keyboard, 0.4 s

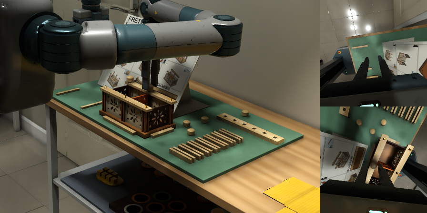R -6 613 1674, -1 100 0, -58 -1 -81, 36. L -228 582 1901, 0 100 0, 74 0 67, 36. Camera 747, 2 38 92, 100 -5 0

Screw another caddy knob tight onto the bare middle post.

R> d6 r36 s5 q33 z2
